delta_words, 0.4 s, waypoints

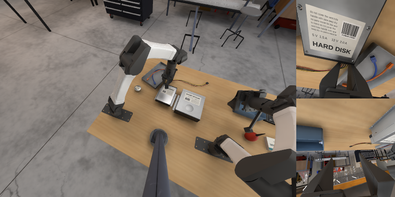R 481 505 247, -1 68 73, -100 1 -3, 75. L 129 600 454, 3 99 11, -92 -1 38, 20. Camera 628, 0 87 49, 100 0 0

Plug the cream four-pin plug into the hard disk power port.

L right 1 near 1 cw 5 close 10
